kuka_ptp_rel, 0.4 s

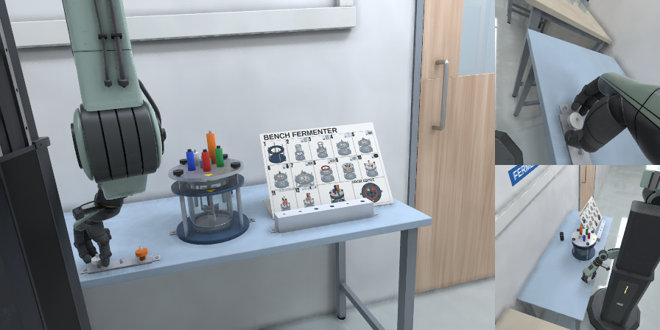R joints -105 -19 95 25 -46 -43, -80 289 33, 0 0 -100, -71 70 0, 41, tips 19 27 148, 31 86 150, 8 86 150, -13 48 80. Torso joints 824. Base. Camera 195 -532 439, 17 96 -24, 98 -19 -8

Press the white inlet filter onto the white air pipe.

PTP_REL {A1 0.02, A2 -0.19, A3 0.29, A4 -0.03, A5 -0.10, A6 0.04}
